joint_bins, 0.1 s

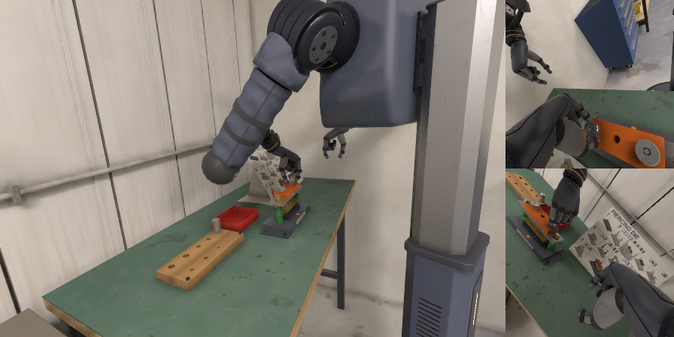R joints 23 94 -56 131 64 -26 8, 360 -301 1014, 0 0 -100, 77 64 0, 23, tips 15 20 124, 15 73 126, 7 44 74, -10 41 66, -21 39 59. L joints 37 18 -58 101 -111 81 131, 370 -41 963, -1 1 -100, 38 93 0, 11, tips 16 -29 124, 16 -65 126, 7 -43 65, -10 -41 58, -22 -41 52. Torso joints 845. Base. Camera -240 598 1206, 78 -59 -21, -62 -78 -8

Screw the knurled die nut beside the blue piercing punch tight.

128 128 128 128 128 128 128 61 128 128 128 128 128 128 128 128 128 128 128 128 128 128 128 133 125 125 120 137 134 111 0 128 131 130 127 125 130 128 128 127 128 128 128 128 127 127 128 128 128 128
